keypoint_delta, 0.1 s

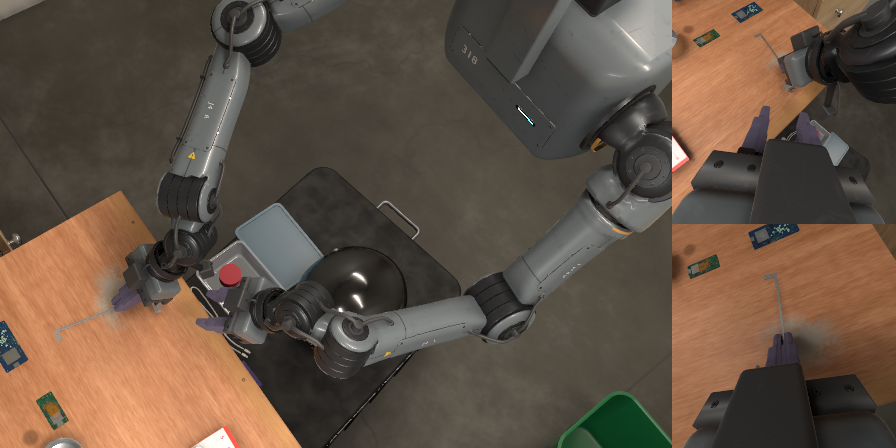R -208 1343 436, -58 77 -28, -43 0 90, 2. L -51 1255 399, -68 70 20, 28 0 96, 40. Camera 1361, 11 91 41, 99 -12 0

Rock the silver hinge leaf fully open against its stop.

R505500498508500490508500480 L500500500
